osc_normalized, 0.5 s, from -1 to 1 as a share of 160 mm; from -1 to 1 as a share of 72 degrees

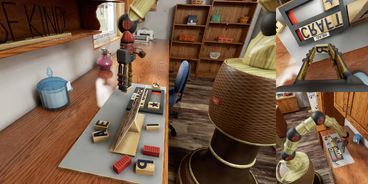R 663 -49 79, 1 0 -100, 52 85 0, 49. Camera 657 651 396, -7 -89 -45, -100 6 4

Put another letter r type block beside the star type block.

[-0.398, 0.212, 0.041, -0.030, -0.019, 0.743, 0.42]
